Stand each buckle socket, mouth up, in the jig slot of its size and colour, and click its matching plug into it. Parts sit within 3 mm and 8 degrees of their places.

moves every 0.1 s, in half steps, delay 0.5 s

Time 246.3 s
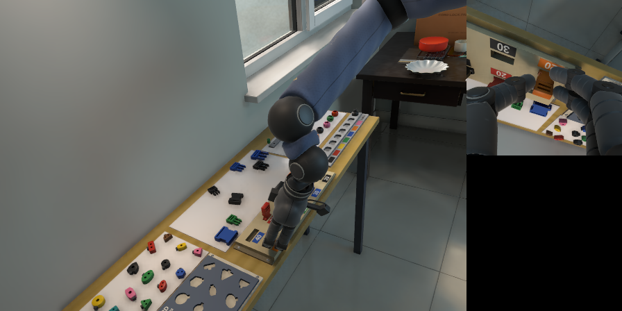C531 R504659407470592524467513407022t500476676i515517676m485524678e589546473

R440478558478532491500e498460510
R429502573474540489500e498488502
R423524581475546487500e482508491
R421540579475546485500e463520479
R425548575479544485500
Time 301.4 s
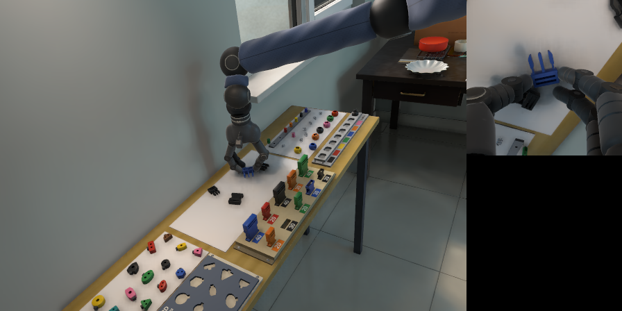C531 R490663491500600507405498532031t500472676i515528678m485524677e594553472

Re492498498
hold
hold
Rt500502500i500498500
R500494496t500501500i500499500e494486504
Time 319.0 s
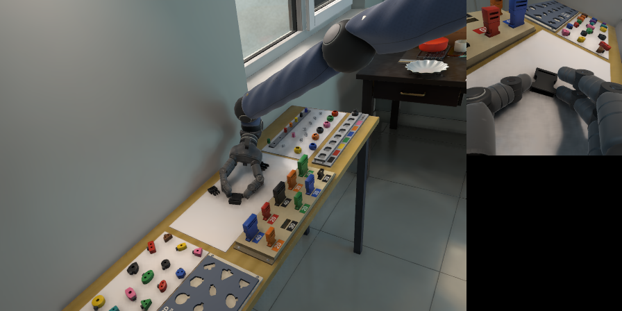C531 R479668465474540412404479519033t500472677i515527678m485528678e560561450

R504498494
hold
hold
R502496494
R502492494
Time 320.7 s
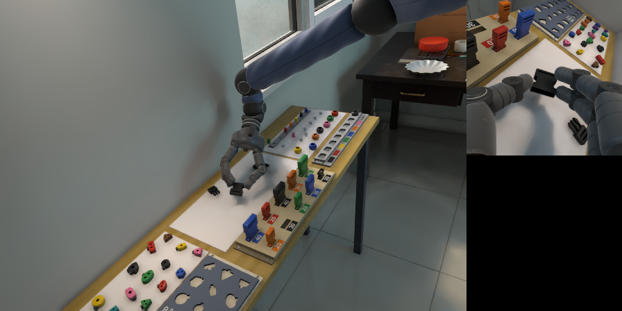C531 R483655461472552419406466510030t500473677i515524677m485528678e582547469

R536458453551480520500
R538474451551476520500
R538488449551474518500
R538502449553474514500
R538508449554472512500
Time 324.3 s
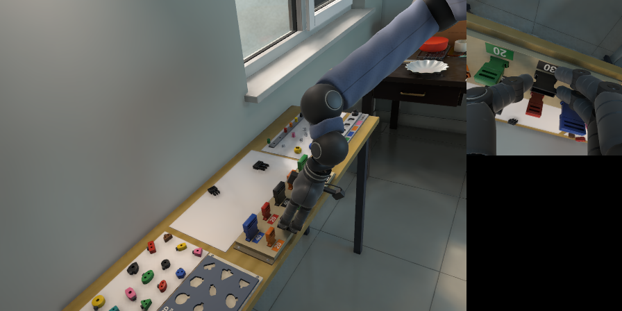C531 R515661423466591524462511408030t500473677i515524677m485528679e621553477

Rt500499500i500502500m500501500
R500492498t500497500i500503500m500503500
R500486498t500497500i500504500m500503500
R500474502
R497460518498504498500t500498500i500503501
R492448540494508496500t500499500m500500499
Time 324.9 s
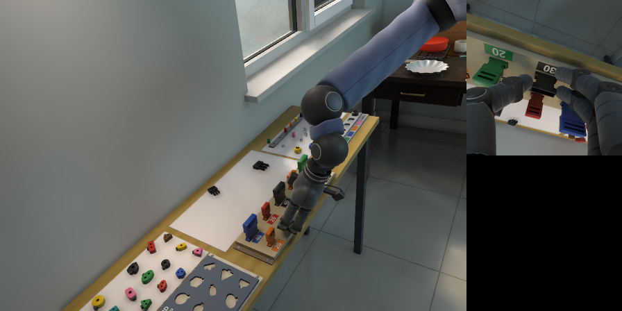C531 R515662423466591524462511408031t500472676i515524677m485528679e621553477

R483444571490514494500i500502501e511448520
R478446595486518493500m500499500e517444521
R474458609484520491500e515456515
R474474613484520491500i500501500e506468510
R472490613486522491500e494478506
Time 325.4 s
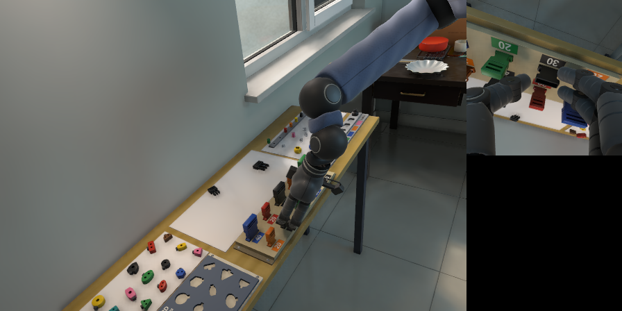C531 R515657425466591524462510408038t500469677i515528677m485531679e621551478

R472500615486522491500e480488501
R474518613488522488500e470498497
R472530611488522488500
R472540611490522488500
R474544611490522488500
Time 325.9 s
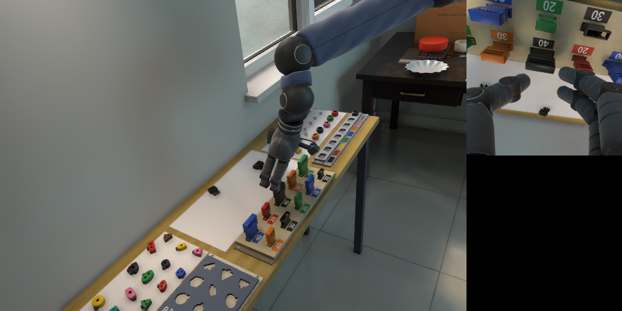C531 R510646447475595518449503414039t500469677i515529678m485531678e624539483

R476546605492522490500
R478542595494520490500
R485530567496514492500
R491518538500508496500
R497508516502504498500
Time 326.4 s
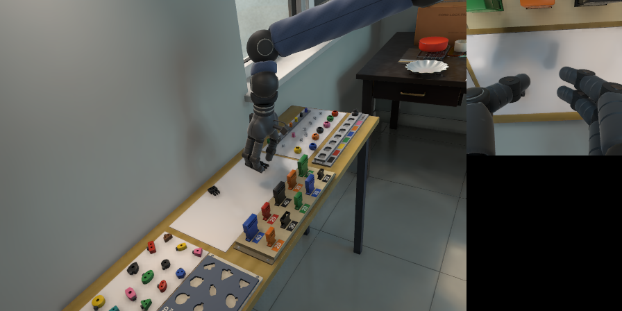C531 R501653482490599507431498427039t500469677i515530678m485530678e614538482

hold
hold
hold
hold
hold
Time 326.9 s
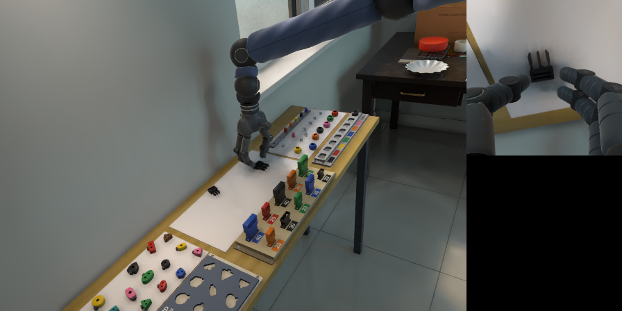C531 R496663504498600500421499439039t500469677i515530678m485530678e597542477

hold
R500498496
hold
hold
hold
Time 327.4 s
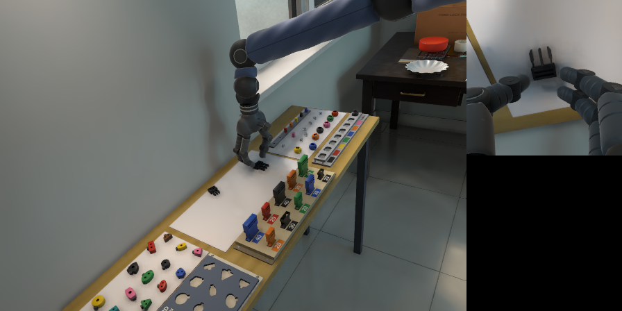C531 R496663505499600501420499439039t500469677i515530678m485530678e596542476

R502504498500502500500
R504514500502504500500
R504516500
R502512498
R500506498
R500502498
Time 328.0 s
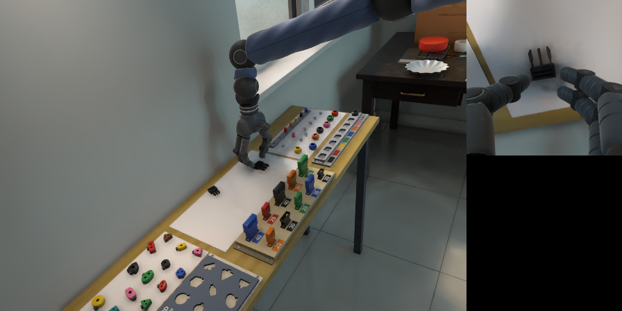C531 R495664505499600501420499439039t500469677i515530678m485530678e596542476

hold
Rt500505500i500495500m500494500
hold
Rt500505500m500494500
Rt500501500i500499500m500499500
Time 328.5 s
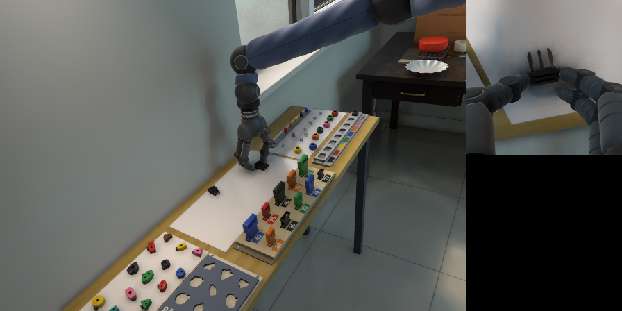C531 R496668505499600501419500441039t500469677i515530678m485530678e595544475

Rt500504499i500497499m500498499
hold
Rt500505499i500495499m500497499
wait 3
R502492498
R502484496500504502500
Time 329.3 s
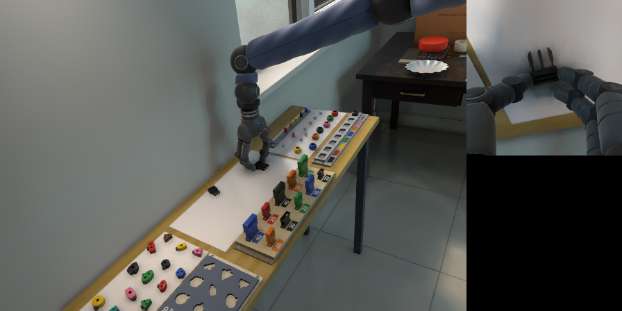C531 R496668505499600501419500441030t500472677i515528678m485523678e595544475

R500478488500516502500
R501480478500532500500
R499486462498556500500e498510496
R500494452498574500500
R500498448500582500500
R500500448498584498500
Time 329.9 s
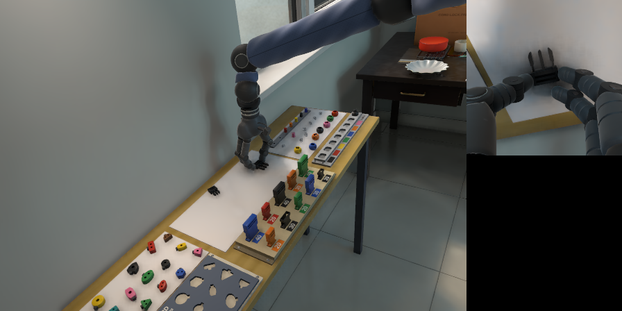C531 R496666505498600501418499443029t500473677i515528678m485522677e596544476

R498500448498584500500
R500504448500584500500
R500506450500582500500
R500506452500578500500e496522490
R500506460500564500500e492502498
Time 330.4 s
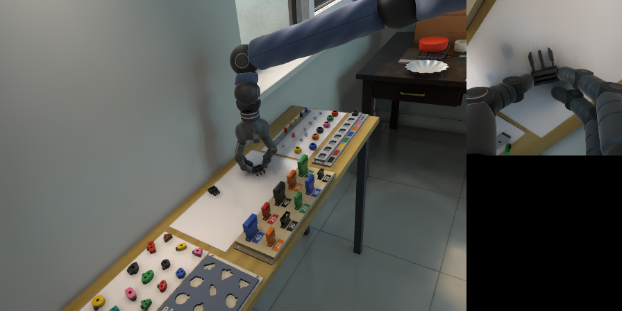C531 R496665494499600502400499501029t500473677i515528678m485521677e599547475

R499502472500542500500e488484504
R501500484498524500500e490484504
R502498492
R500496496500502500500
hold
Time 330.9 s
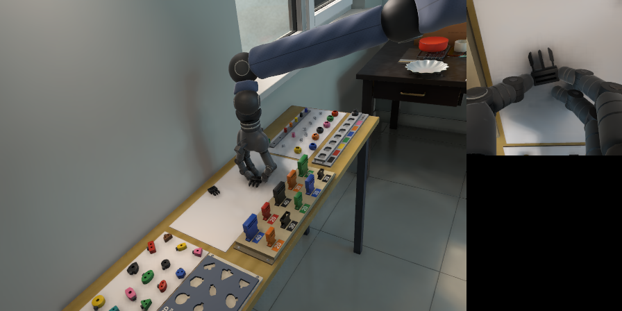C531 R496667481500600502428499569029t500473677i515528678m485521677e601555472

hold
Rt500501499i500497499
R502494498t500501500i500499500e492488502
Rt500499500i500502500m500502500e492482504
R500492498t500497500i500503500m500503500e492484504
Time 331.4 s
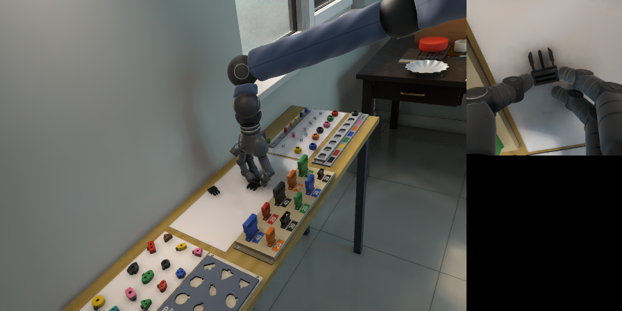C531 R496667478500600501439499580029t500473677i515528678m485521677e600552473

R500486498496498504500t500496500i500504500m500505500e502484508
R502478498488494508500t500494500i500505500m500508500e517478513
R504476500479488515500t500496500i500502500m500508501e537478517
R504478502471482523500t500499500i500498500m500504501e551488516
R502486504467478529500t500501500e558502510
R504494502467478533500
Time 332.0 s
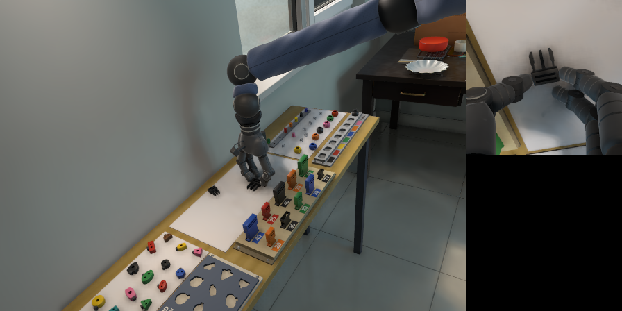C531 R496667478500600501439499579031t500472677i515530679m485522677e599549474

R504500502467480535500t500501500
R502500502467480537500
R502502502467480537500
R502502502467480539500
R502504502470482541500
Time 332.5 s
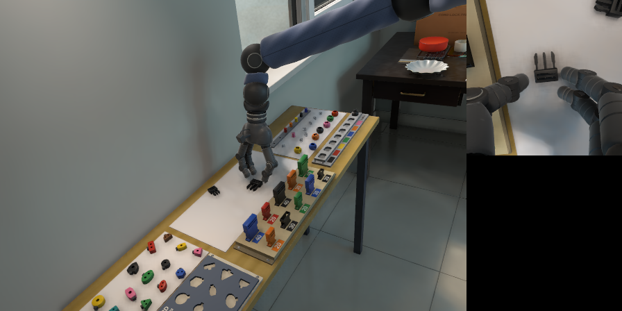C531 R496662478486597480429504570042t500467677i515532678m485531678e610545479

R504508500472486541500
R502508498473488539500
R502506500475490537500
R502504498483492529500
R502502498491496518500
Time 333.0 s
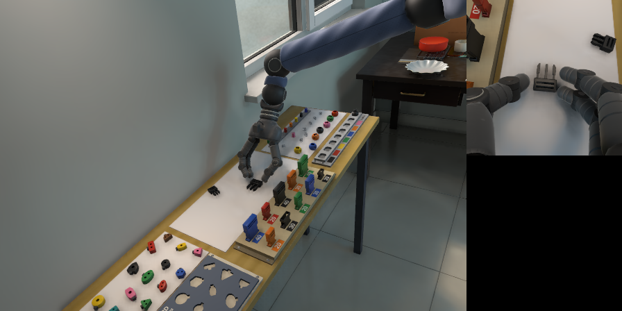C531 R495663478464578448416498555040t500468677i515531678m485531678e618551478

R502498496494498508500
hold
R502496494500500500500
hold
hold
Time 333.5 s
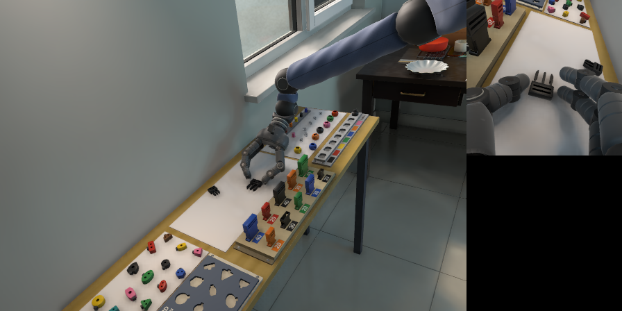C531 R495665479450549429414481547040t500468677i515531678m485531678e610559473

hold
hold
hold
R502496494
hold
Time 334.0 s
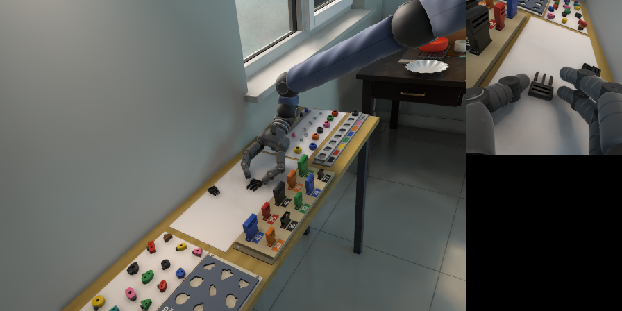C531 R496665479449545427414479547040t500468677i515531678m485531678e608559472

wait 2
R502506492500502500500
R502516490500504500500
R502514492
R500506496
hold
R502500496502500500500
Rt500505500i500494500m500495500
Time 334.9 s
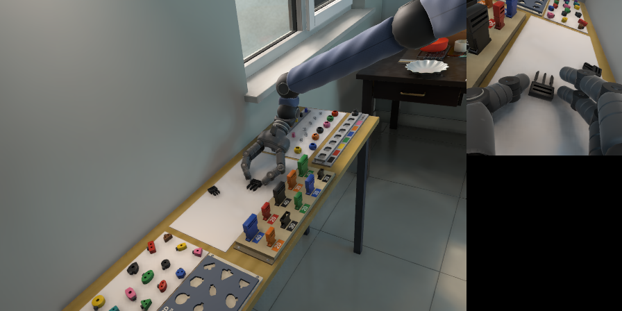C531 R496666478448545427415479548040t500468677i515531678m485531678e608560472

R502500496
Rt500505500i500494500m500494500
Rt500501500i500499500m500499500
Rt500504499i500498499m500497499
hold
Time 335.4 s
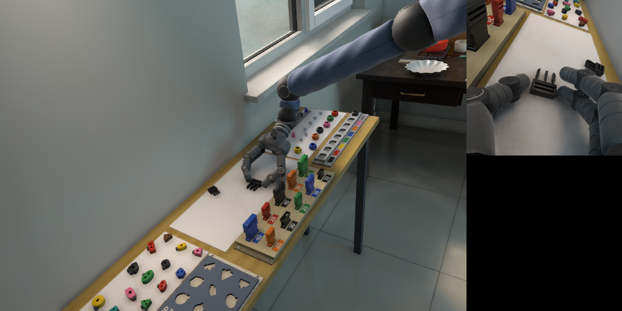C531 R495668478448545428415479548040t500468677i515530678m485531678e608562471

Rt500505499i500497499m500495499
Rt500504499
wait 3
R502494496
R502488496e498492504
R504476492502500502500t500503499e514490509
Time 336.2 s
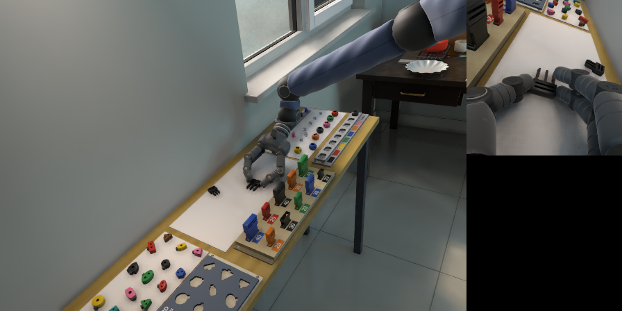C531 R495668478447545428415479548029t500473677i515522677m485527679e608562471

R507456482512496506500
R513438469526492509500
R516432457539488513500
R518434451545486516500
R518436445551482518500
R518436439559478518500
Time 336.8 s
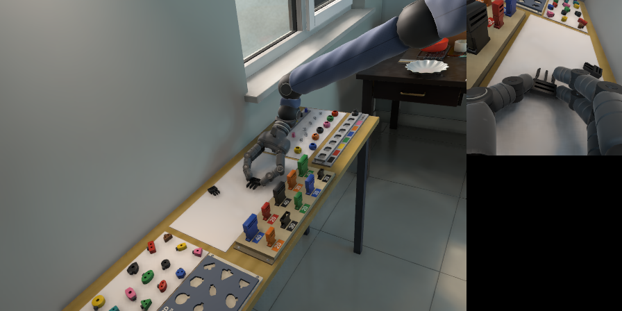C531 R496665478447546429415477548029t500473677i515522677m485528679e612560473

R519440431563472518500
R523454427565468514500
R525472427566466511500
R523484427566464507500
R523496427564462504500
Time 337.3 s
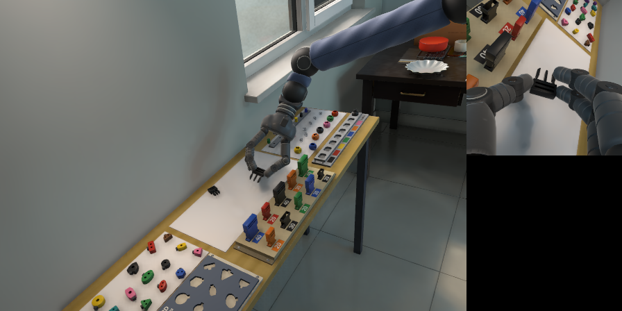C531 R500648466448565444416451521029t500473677i515522677m485528679e640551479

R519500427564460500500
R521506425564460496500
R523512425564460492500
R523516427564460488500
R521518429560462486500
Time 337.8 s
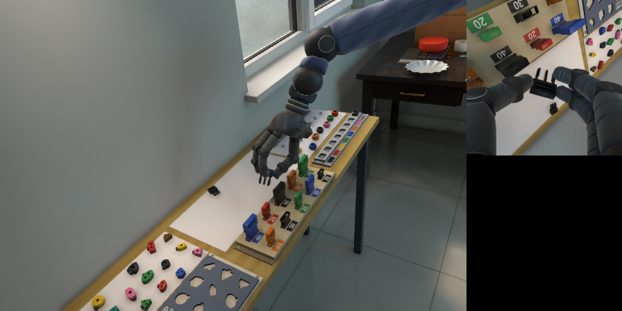C531 R506641448452584476425446461029t500473677i515522677m485528679e652540482

R516518439549468484500
R510514458536478487500
R505510476522488491500m500494498
R504510490m500495498
R504510496i500501500
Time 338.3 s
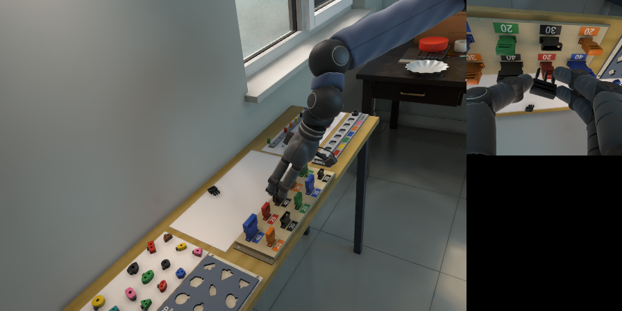C531 R513644429459590512448487415029t500473677i515522677m485528679e640544481

R502510498502502498500
R500506496m500495499
hold
hold
hold
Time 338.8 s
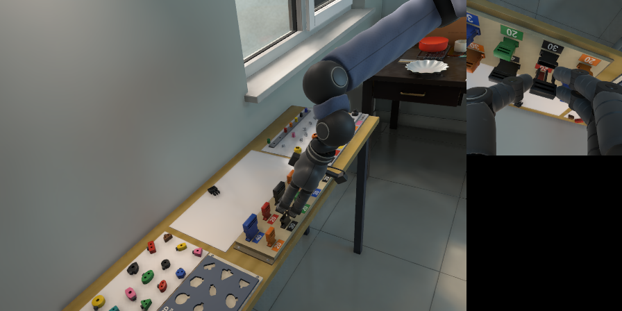C531 R516647422462589526462511408029t500473677i515522677m485527678e623551478

hold
hold
R500498500
hold
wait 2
Rt500504499i500498500m500494499
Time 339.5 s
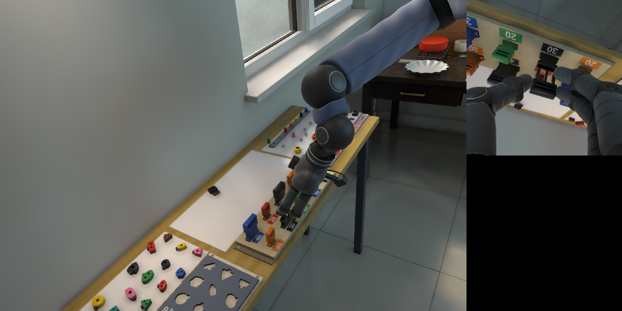C531 R516649422463589527461512409030t500473677i515523677m485528678e621552478

R500500498498498500500t500506498i500497499m500493498
R500504498m500492498
R500504498
R500506496t500505499e508498502
R500506496e508498502
R500506496e510500502
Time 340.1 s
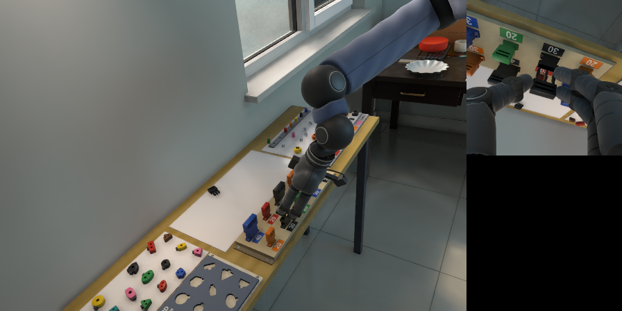C531 R515649422463589527462512408029t500473677i515522677m485527678e622552478

R500508498
R502508498
R502508496
R500508496
R500508496
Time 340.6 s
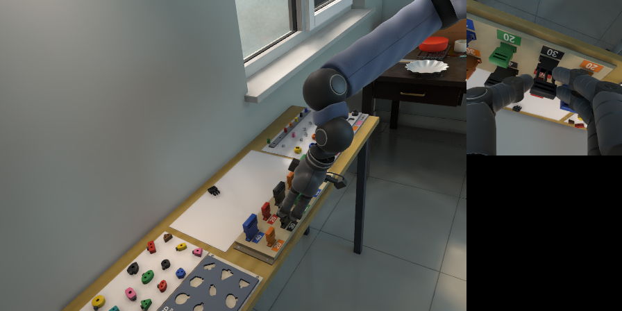C531 R515652422463589526462511408028t500473676i515520677m485527678e623552478

R500508496
R500508496
R500508496
R502508498
R500508498
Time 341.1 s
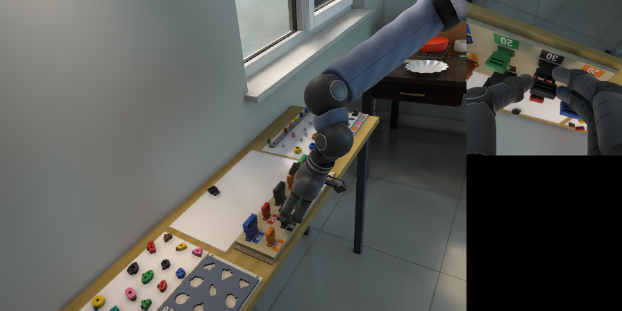C531 R515655423463589526462511408028t500473676i515520677m485527678e624553477

R500508498
R502496498t500507498i500498500m500491497
hold
R500496498
Rm500490498
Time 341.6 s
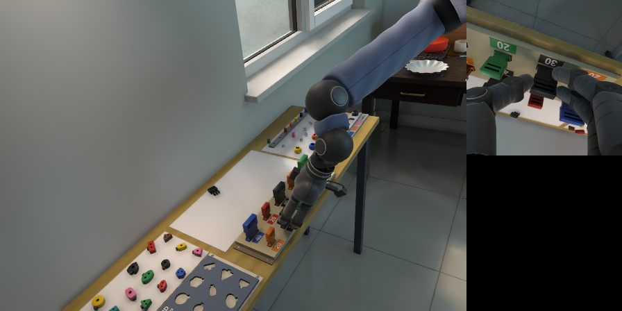C531 R516658423463589526462511408028t500473676i515520677m485527678e625555477

Rt500507498
hold
Rt500505499i500501501m500491498
R500500496
R500502496i500501500
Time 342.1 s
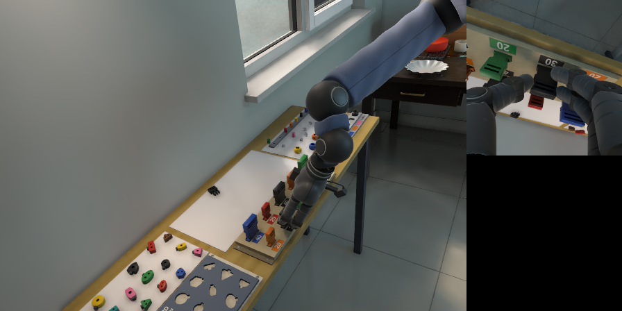C531 R515658423463589526462511408027t500474676i515518676m485527678e625555477

R500502496
Rt500507498i500499499m500491497
Rt500509497i500498499m500490497
Rt500510497i500497499m500489497
Rt500507498i500498499m500493498
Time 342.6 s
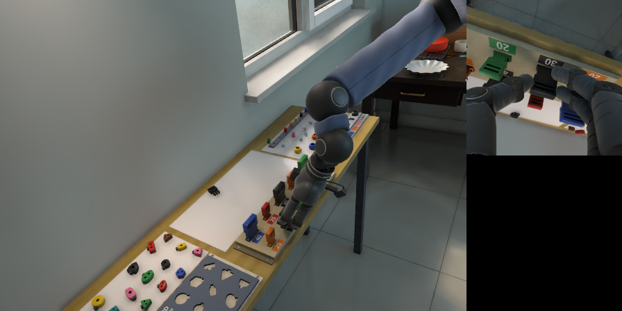C531 R515658423463589526462511408027t500473677i515519677m485527679e625555477

R502498498t500501500i500501501m500498500
Rt500498500i500503501m500501500
R500498496t500497500i500505501m500502500
R500494496t500496500i500505500m500503500
R500484498t500496500i500505500m500503500
R500472498t500498500i500506500m500501500
R498458500i500506501
R490452506498504498500i500505501
R473454525492512496500
